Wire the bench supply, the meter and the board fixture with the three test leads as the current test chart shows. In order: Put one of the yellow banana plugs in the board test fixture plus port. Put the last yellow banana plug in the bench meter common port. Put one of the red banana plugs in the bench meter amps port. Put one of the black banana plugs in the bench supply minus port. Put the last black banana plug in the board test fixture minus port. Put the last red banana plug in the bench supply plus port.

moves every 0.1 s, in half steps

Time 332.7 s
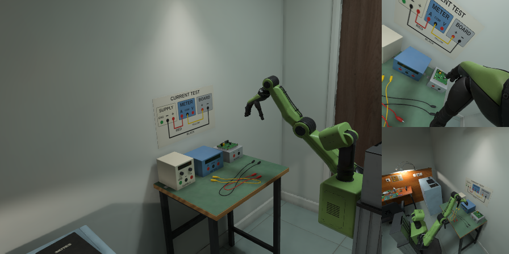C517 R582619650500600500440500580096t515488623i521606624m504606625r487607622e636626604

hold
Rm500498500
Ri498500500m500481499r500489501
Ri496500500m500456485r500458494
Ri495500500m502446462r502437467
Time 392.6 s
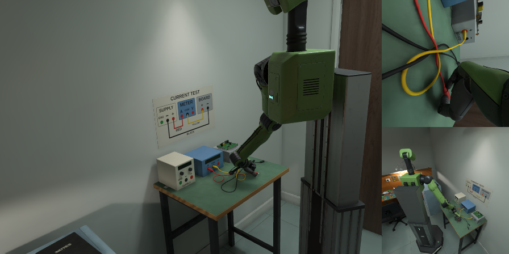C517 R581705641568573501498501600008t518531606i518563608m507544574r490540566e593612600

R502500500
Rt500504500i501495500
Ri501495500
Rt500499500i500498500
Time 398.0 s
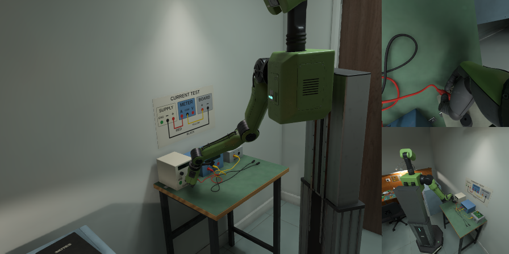C517 R492697623504551586456578455002t518534607i519558608m507545563r490543556e562618587

R496498504500500500500
hold
hold
hold
R504498496
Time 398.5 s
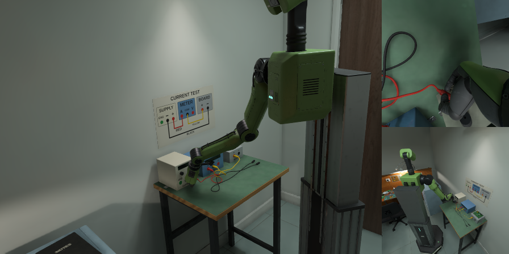C517 R491697624504551586456578456002t518534607i519558608m507545563r490543556e561618587

R506498494
R509498491
R509498491
R508500493500500498500
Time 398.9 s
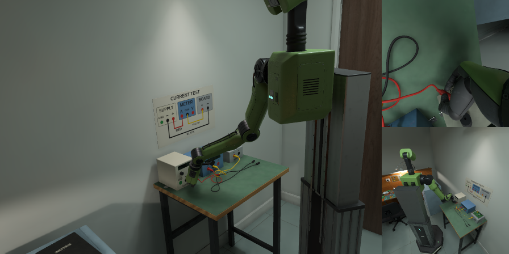C517 R493696623504551586456578455002t518534607i519558608m507545563r490543556e563619588

hold
hold
hold
hold
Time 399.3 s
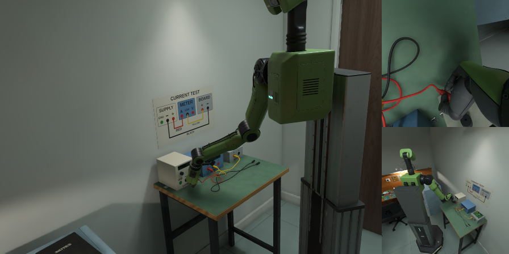C517 R493696622504551586456578455002t518534607i519558608m507545563r490543556e563619587

R506494494498512504500
R511486487495524510500
R521476488493536515500
R531468492493546519500
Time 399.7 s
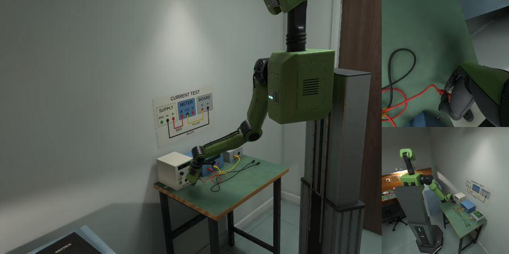C517 R497693620516555582443573462002t518534607i519558608m507545563r490543556e566619589

R548460500496554520500
R561458509500560520500t500506497
R574462518503562518500t500508496i501494497
R582470526505564518500t500509495
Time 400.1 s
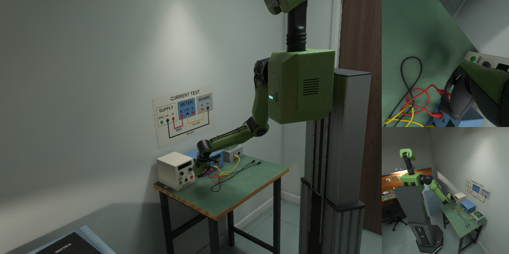C517 R511685621540559570423563491002t518534607i518558608m507545563r490543556e575616596

R593478533509564515500t501510495i501492496
R599486538511564515500t501510494
R603494540515562515500t501509495
R606498542517562517500t501508495i502493496
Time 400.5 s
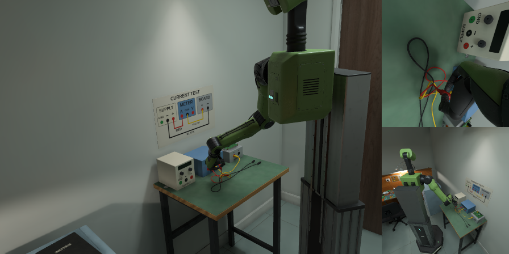C517 R532683628561559552421553532002t518535607i518558608m507545563r490543556e586610604

R607502540519562517500t501505497i501495498
R607508538521560514500
R605512536523560514500t500505497
R603514534525560516500
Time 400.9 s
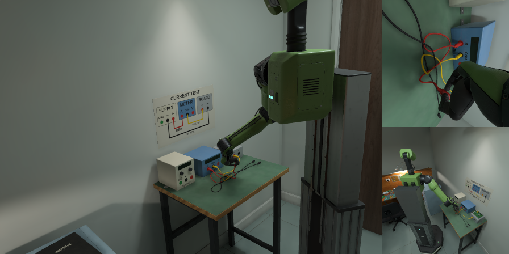C517 R554685635573560533439536570002t518535606i518558609m507545563r490543556e594604609

R599516532527558518500
R590520527527556518500
R580524522529556518500
R568528519530554520500
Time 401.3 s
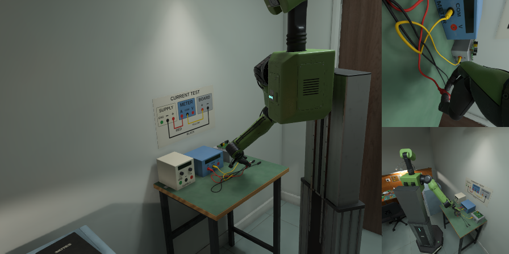C517 R573690640574565515469513594002t518535606i518558609m507545563r490543556e599603608

R547530514528550520500
R533534508523544518500
R520542504513530513500t500506497i501495496
R516550503501516508500t500505498i501495497
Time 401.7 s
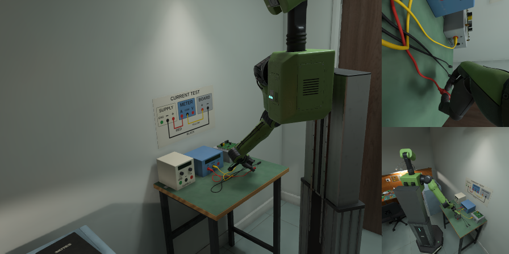C517 R579698641569572505495498600002t518535606i518558608m507545563r490543556e597608603

R512546503496508504500
R510536501494504502500t501506497i501494497
R506518500t500504498i500496498
hold
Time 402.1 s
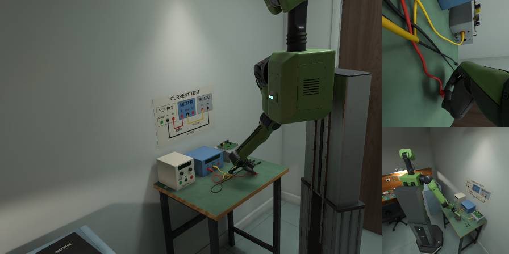C517 R580704641568573501498500600000t515542601i519555606m507545563r490543556e594611600

Rt503500503i501496499
Rm500500501r500500501
R500502502500500500500 B500500500
Rm500499502
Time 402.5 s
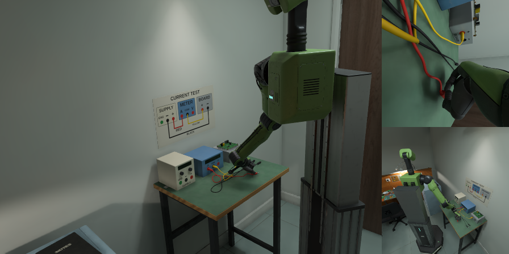C517 R580704641568573501498500600000t514542601i519554607m507545564r490543557e594611600

Rt504500502r500500501
Rt504501502i500495498
hold
R500502502500500500500
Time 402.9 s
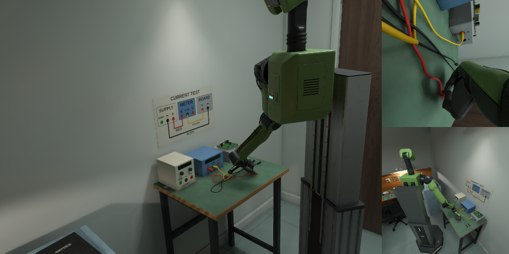C517 R580704641568573501498500600000t514542601i519554607m507544565r490543558e593611601

hold
hold
Rt504502501i501495497
Rt504503501i501494497
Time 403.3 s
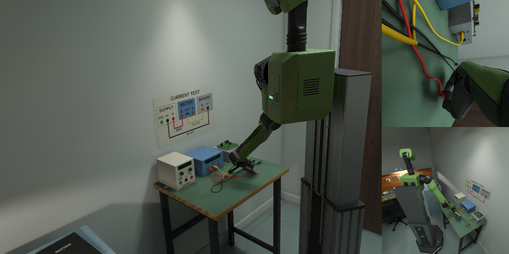C517 R580704641568573501499499600000t514542602i519554607m507544565r490543558e593611601

Rt504502501i501495497m500500501r500499501
R502502500t504496503i500501499m500500504r500498504
R502502500498498498500t503490505i499508501m500500504r500499505
Rt503489505i498510501r500499506
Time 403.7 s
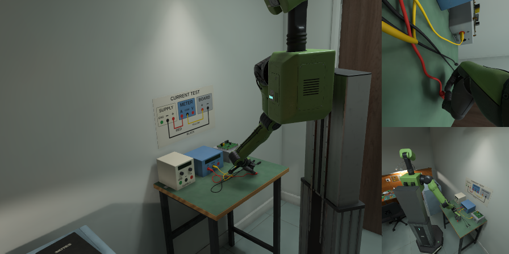C517 R580704641568573501498500600000t514539602i518558607m507544569r490541562e594611601

Rt504487507m500498504r500499505
Rt506489506m500499504
Rt507491505i500501500m499500504
Rt508492505
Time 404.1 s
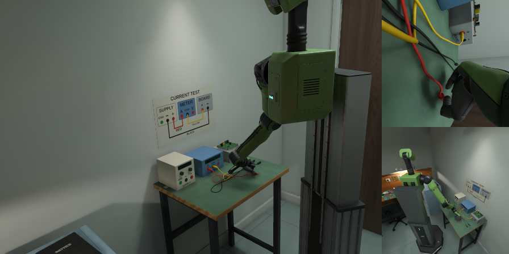C517 R580704641568573502498500600008t513531604i518564608m506543573r490540566e593611601

R500498500t509493505
R498490498502498500500t511494505
R494480500t511496505
R494468502504496496500t505501501
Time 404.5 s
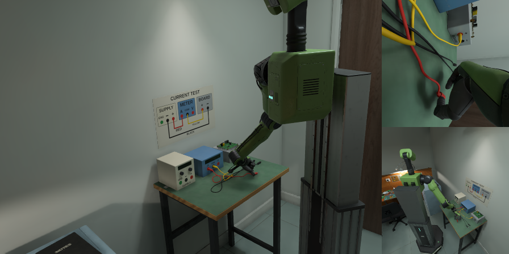C517 R579701641568573503497499600014t523525609i518564608m506543574r490540566e595610601

R494464498504496496500t496505498
R498470496504496496500
R498480496t496504498
Rt498502499
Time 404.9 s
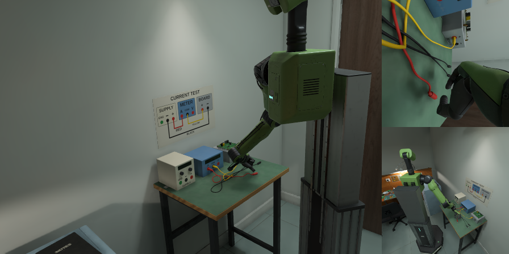C517 R578696640570571506494497600008t518530607i518564608m506543574r490540566e597608604

hold
hold
hold
R486484497506504504500
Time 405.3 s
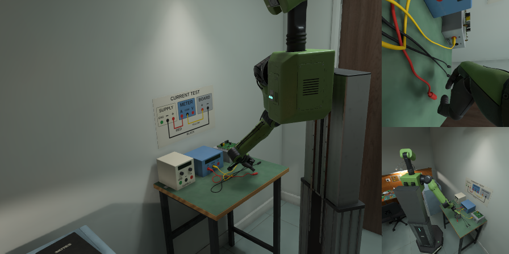C517 R578696641570571506495497600008t518531606i518564608m506543574r490540566e597608604

R465466495515510509500
R437454491521518516500
R421450484526524520500
R410454483526528524500
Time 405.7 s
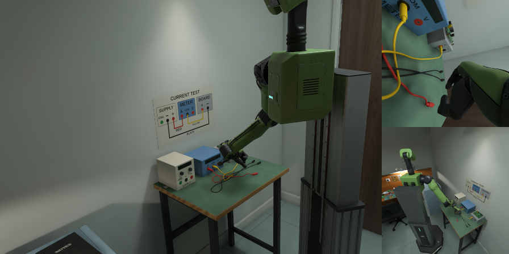C517 R565687638562578509510481598008t518531606i518564608m506543574r490540566e593608605

R410460483524530526500
R421468484520526525500
R433474487516522521500
R451482490511518515500
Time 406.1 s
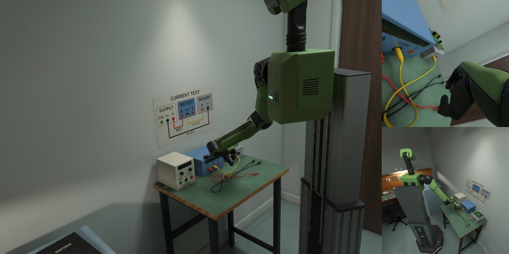C517 R548681636550586510531472591008t518531606i518564608m506543574r490540566e583610604

R467488492509512511500
R484494495504506506500
hold
hold
hold
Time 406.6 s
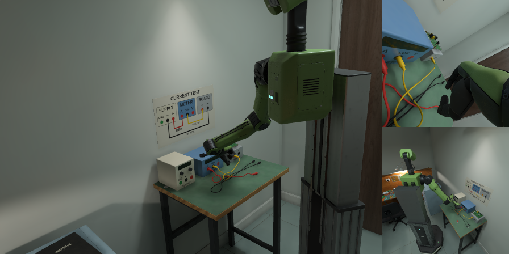C517 R545680635547588510536470589008t518531606i518564608m506543574r490540566e579611603

B500500497
B500500490
B501500479
B501500467
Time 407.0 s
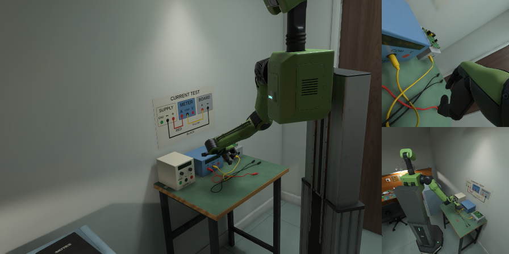C517 R550680637547588509539470587008t518531606i518564608m506543574r490540566e582611604

R502500502 B502500456
B502500446
B502500438
B502500430
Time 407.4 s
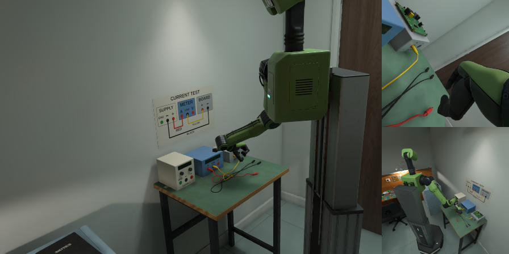C517 R570680644548588501552470580008t518531606i518564608m506543574r490540566e595611606

R502500500 B503500425
B503500420
B503500417
B503500416
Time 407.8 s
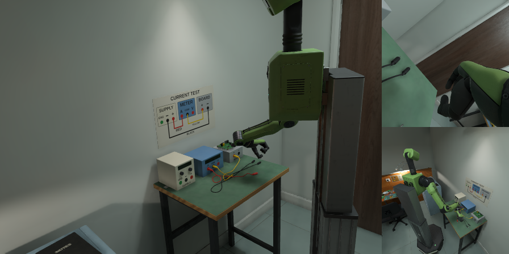C517 R600680648547588490569470566008t518531606i518564608m506543574r490540566e615611605

B503500417
B503500418
R500500498 B503500422
B503500427
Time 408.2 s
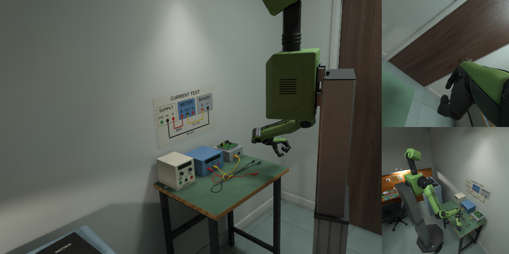C517 R630680645544588480582470549008t518531606i518564608m506543574r490540566e635611600

B503500435
B503500442
B502500452
B501500462
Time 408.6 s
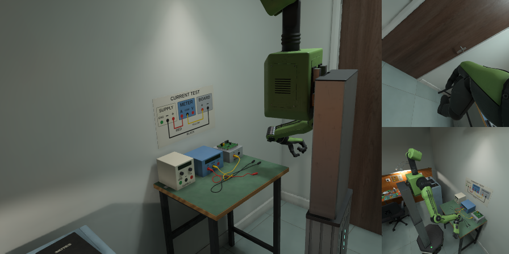C517 R649680640540588473589470535008t518531606i518564608m506543574r490540566e649611593

R498498500 B501500474
B501500486
hold
hold
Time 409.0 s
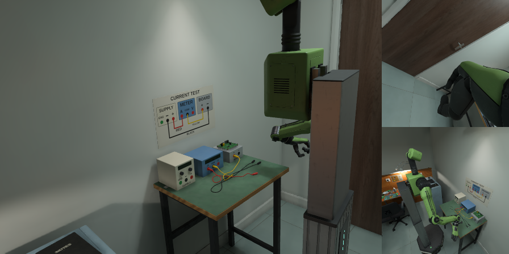C517 R654680638539588472590470532008t518531606i518564608m506543574r490540566e652611591

hold
hold
hold
R483502513504506502500
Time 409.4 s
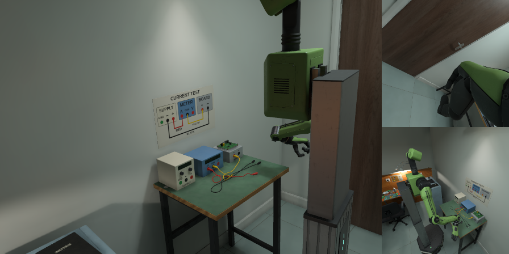C517 R654680638539588472590470532008t518531606i518564608m506543574r490540566e652611591

R464504529506514504500
R443506546511524507500
R426504558515532509500
R411498565517538511500
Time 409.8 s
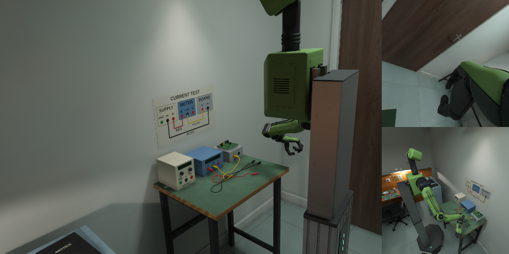C517 R641681648529592473596474512008t518531606i518564608m506543574r490540566e640613598

R401490566517542511500
R396482560517546511500
R392474554519546509500
R389464549519546509500
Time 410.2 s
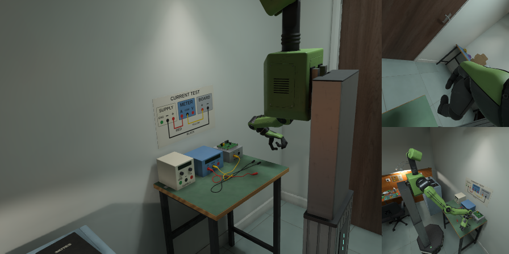C517 R619677661514596478595481477008t518531606i518564608m506543574r490540566e616608612

R389458543521544506500
R390452537522544504500
R394450528522542502500
R403452522524540500500
